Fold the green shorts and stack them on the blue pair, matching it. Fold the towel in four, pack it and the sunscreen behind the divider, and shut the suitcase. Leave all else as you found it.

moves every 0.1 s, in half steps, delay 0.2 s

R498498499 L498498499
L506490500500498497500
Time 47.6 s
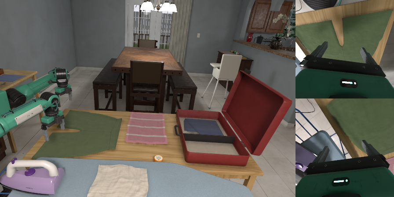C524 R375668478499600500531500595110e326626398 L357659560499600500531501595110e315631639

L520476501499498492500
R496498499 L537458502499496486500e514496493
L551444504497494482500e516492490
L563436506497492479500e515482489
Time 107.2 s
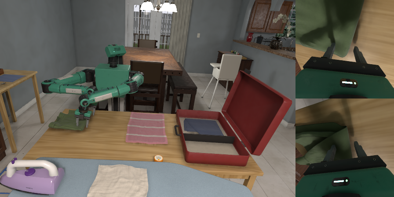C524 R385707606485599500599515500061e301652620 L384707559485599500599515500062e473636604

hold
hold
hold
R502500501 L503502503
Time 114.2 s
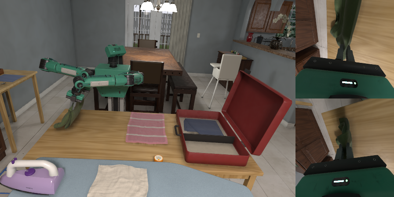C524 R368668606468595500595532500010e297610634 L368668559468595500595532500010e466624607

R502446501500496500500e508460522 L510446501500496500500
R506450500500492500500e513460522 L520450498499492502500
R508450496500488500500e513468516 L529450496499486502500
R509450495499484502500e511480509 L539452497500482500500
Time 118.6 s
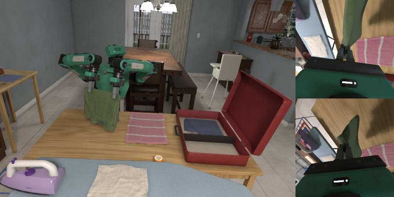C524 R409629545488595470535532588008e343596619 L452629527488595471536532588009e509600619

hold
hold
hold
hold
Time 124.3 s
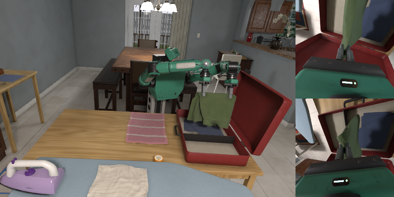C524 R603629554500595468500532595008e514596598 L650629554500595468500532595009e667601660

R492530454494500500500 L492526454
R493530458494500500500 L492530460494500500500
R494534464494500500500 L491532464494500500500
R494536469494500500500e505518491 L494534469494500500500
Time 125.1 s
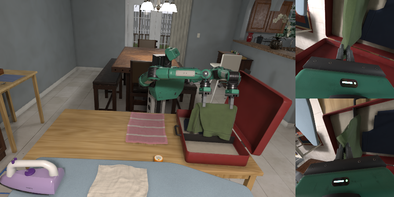C524 R601643537499593463502537593008e515604594 L648643537499593463502537593009e658611649

R499550492494500500500 L498550493493500502500e515526497
R500550500494500500500 L499550502494500500500
R498548512494498500500 L500548513494500500500
R497546519494498500500 L499546520494500500500
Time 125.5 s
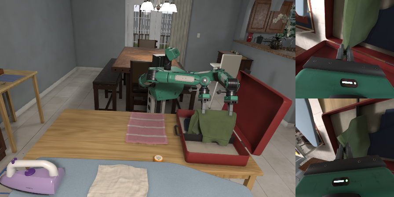C524 R601654534499591459502541591008e514608592 L647654533499591458502542591009e661615648

R499538520 L499538523494500500500
R499528520497500500500 L499528520
R498514512 L500514513
R498504506
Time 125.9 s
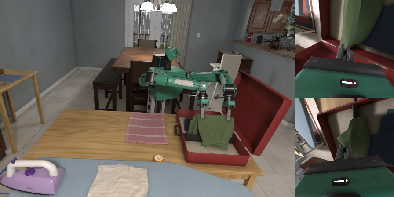C524 R601664536499590455501545590008e511612590 L647664536499589455502545589009e668618652

L497498503
hold
hold
hold
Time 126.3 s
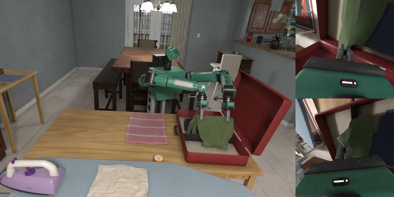C524 R601666538499589455502545589008e511612589 L647666537499589455502545589009e670619653

R499496502 L499496502
R496496502 L496496502
L496496502
hold
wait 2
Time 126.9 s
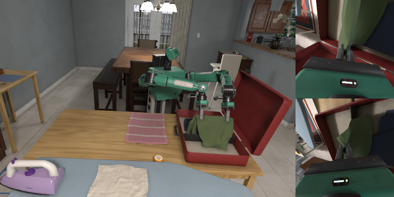C524 R601666538499589455501545589008e510612589 L647666537499589455502545589009e670618653

hold
Le490490497
Le480470499
L499498504e472456500
L499498504500498500500e467458499
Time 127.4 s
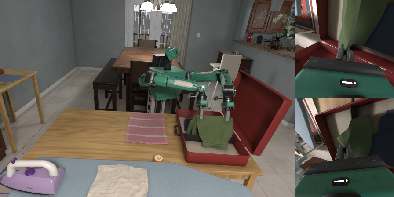C524 R601666538499589455501545589008e510612589 L647666537499589455502545589009e669617653

L500498503e464462496
Re506498502 L500500503e463464495
Le461468493
L502498504e460470492
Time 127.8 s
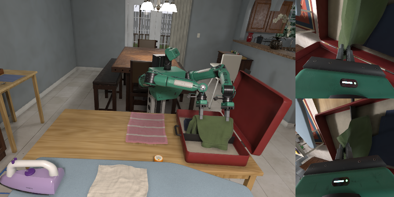C524 R601666538499589455501545589008e511612589 L647666537499589455502545589009e662605654

Le457472492
Le465482492
L500498503
hold
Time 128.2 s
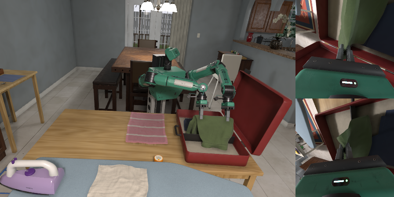C524 R601666538499589455501545589008e511611590 L647666537499589454502546589009e655599654

hold
hold
R499498517 L500498518500498500500e513502506
R500500534 L502500535e530498517
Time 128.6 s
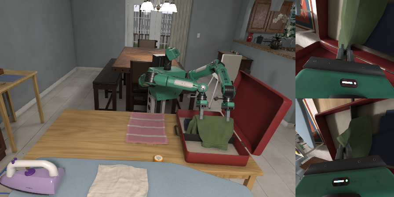C524 R601666538499589455501545589008e511611590 L647666537499589454502546589009e653597654

R500500547497500500500 L503500549e539494528
R501502555 L502502557e541492532
R499506557 L501504558e541494535
R501506555 L501506555502500501500e543498533
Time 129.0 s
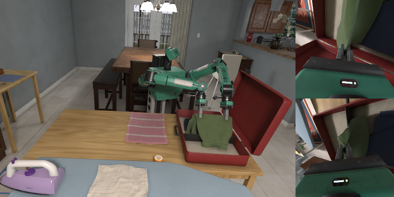C524 R601666545499589454502546589008e509610590 L647666544500589454501546589009e658595659

R499508554 L502508554e541502532
R501510555 L501508555e541506532
R499512554503500500500 L501510555e542510530
R502510551 L500508552503500500500e539512528
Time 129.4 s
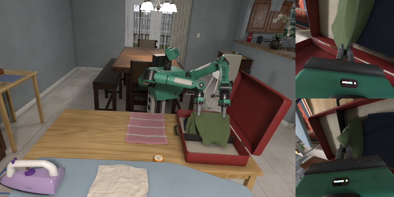C524 R601669558499589454502546589008e508608591 L648669557499589455501545589009e669593669

R500510544503500500500 L500510547e537518521
R499510536 L499508536e534522515
R499504520 L499504520
R498500509
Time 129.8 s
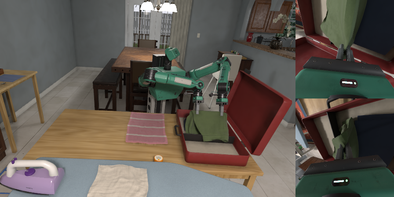C524 R601671566500589455502545589008e508607591 L648671566500590456501544590009e675594674

hold
hold
hold
hold
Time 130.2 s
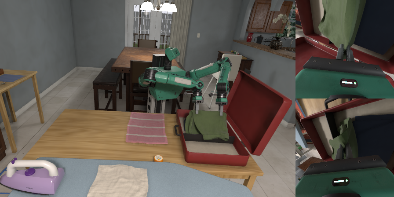C524 R601672568499590456502544590008e509607591 L648671567500590456501544590009e678595676

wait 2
R498504512502500501500 L497504513
R499512523504500501500 L498512524503502500500e519518505
R500518534504498501500 L500518534e531530510
R499522541504498501500 L498524540504500501500e534534513
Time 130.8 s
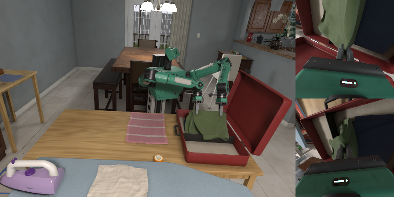C524 R601672568499590456502544590008e509607591 L648672568500590456501544590009e678595676

R498526543506500500500 L498526543504500501500e534536513
R498528540506500500500 L498526540506500500500e532536511
R498530540506500500500 L498530540506500500500e529536509
R499530538506500500500 L499530538507500501500e520526507
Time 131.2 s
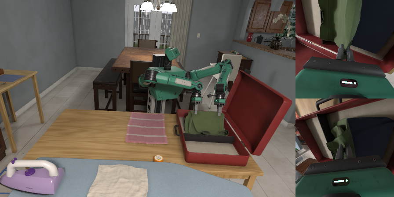C524 R602677576499591459501541591008e510608591 L648677575499591459502541591009e685601680

R499532536507500501500 L499530538507500501500e512516505
R497532534508500499500 L497530534508500499500e509514502
R497532534508500499500 L499530533508500499500e513526500
R499532533508500499500 L499530533508500499500e520536501
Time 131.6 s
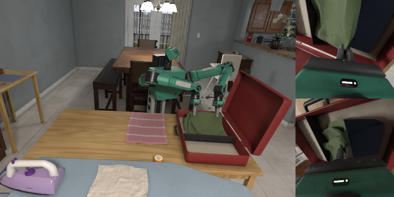C524 R602685585499593464501536593008e512612590 L648685584499593464502536593009e690607683

R500534534510500501500 L500532534508500499500
R499532533508500499500 L500532534510500501500
R499532533508500499500 L497532534510500501500
R498530530508500499500 L497530531508500499500
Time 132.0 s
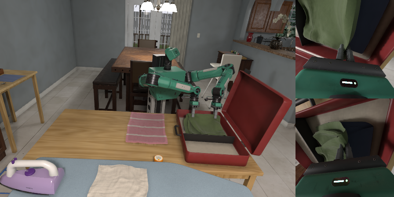C524 R602691591499595470501530595008e513615589 L648691590500595469502531595009e693611684

R499526526507500501500 L499526526506500500500
R499518520506500500500 L500518521504500501500
R498508512 L500508513
L498502506503498500500
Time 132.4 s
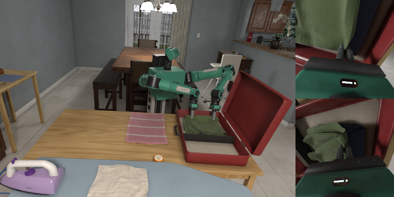C524 R602698597499597475502525597008e515619587 L648698596500597475502525597009e695614685

hold
hold
hold
hold
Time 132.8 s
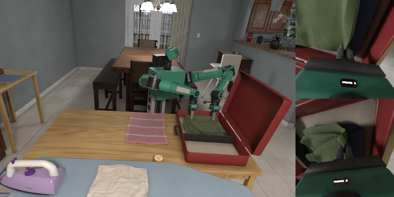C524 R602700598500597476502524597008e515620587 L648700598499597476501524597009e695614685

R498498506 L498496506
R498500512 L498498512
R498500514 L498500514
R497500513500500500514 L498502512500502500513
R498498512 L498498512
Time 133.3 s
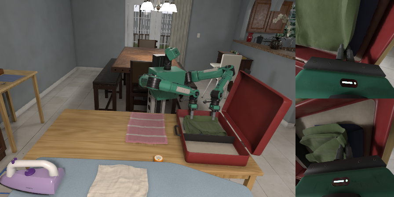C524 R602700599500597476502524597008e515620587 L648700598499597476501524597009e696614686

R497496513500500500526 L497496513500500500522
R497492516e506492505 L497490516e506506508
R497490519500500500508 L499488517500500500508
R499486517 L499486517
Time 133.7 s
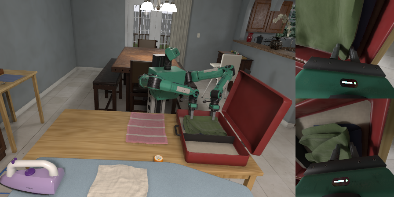C524 R602700602499597476502524597036e516620587 L648700601499597476502524597036e697614687

R498484514 L498486514
R498482512 L498484512
R498480512 L498482509
R498472514 L498478512
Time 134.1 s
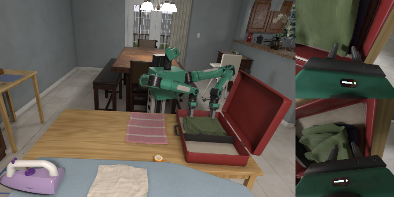C524 R602697605499597476502524597044e517617588 L648698604499597476502524597044e698615691

R498462514 L497472513
R498452512503498500500 L497466513
R498446506506496500500 L498460509501500498500
R497440500508494499500e482480506 L499456504504498498500
